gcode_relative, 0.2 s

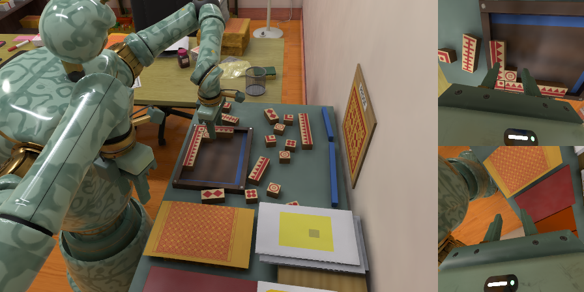R 337 -221 1041, 0 -1 -100, 94 -33 0, 39. L 407 191 864, 2 13 -99, -18 -98 -13, 47. Base. Camera 593 -574 1511, -17 72 -68, 98 17 -6

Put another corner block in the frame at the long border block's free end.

T2 G91 G1 X44.5 Y1.4 Z5.2 A-4.4 B0.8 C-16.8 S46.8
